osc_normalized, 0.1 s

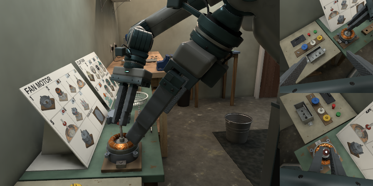R 571 -15 133, 35 30 -89, 64 -77 -1, 21. L 520 216 235, 45 -36 -82, -63 -78 0, 128. Base. Camera 603 570 403, -16 -94 -30, -98 18 -5

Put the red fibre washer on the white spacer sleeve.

[-0.003, -0.002, -0.057, 0.000, 0.000, 0.000, 0.85, 0.000, 0.000, 0.000, 0.000, 0.000, 0.000, -1.00, 0.000, 0.000, 0.000]
